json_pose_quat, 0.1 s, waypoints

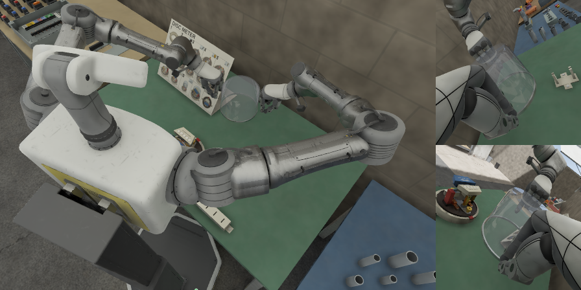R 581 -234 209, 0 18 -98, -3 98 18, 0, tips 17 39 134, 20 52 135, 8 44 69, -11 45 65. L 573 -26 210, 2 -19 -98, -5 98 -19, 0, tips 17 -40 134, 20 -53 135, 7 -44 69, -11 -45 65. Base. Camera -140 -338 1044, 50 21 -84, 39 -92 1
{"right": {"position": [0.581, -0.234, 0.209], "rotation": [0.000, 0.015, -0.996, -0.092], "gripper": 0.000, "thumb": [0.017, 0.039, 0.134], "index": [0.020, 0.052, 0.135], "middle": [0.008, 0.044, 0.069], "ring": [-0.011, 0.045, 0.065]}, "left": {"position": [0.573, -0.026, 0.210], "rotation": [0.007, -0.025, 0.995, -0.095], "gripper": 0.000, "thumb": [0.017, -0.040, 0.134], "index": [0.020, -0.053, 0.135], "middle": [0.007, -0.044, 0.069], "ring": [-0.011, -0.045, 0.065]}, "base": [0.000, 0.000, 0.000]}

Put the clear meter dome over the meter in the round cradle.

{"right": {"position": [0.575, -0.217, 0.222], "rotation": [0.002, 0.020, -0.996, -0.086], "thumb": [0.018, 0.043, 0.133], "index": [0.019, 0.054, 0.135], "middle": [0.007, 0.047, 0.074], "ring": [-0.011, 0.045, 0.066]}, "left": {"position": [0.568, -0.016, 0.223], "rotation": [0.003, -0.020, 0.996, -0.087], "thumb": [0.018, -0.043, 0.133], "index": [0.020, -0.054, 0.135], "middle": [0.006, -0.047, 0.074], "ring": [-0.011, -0.044, 0.066]}, "base": [0.000, -0.001, 0.000]}
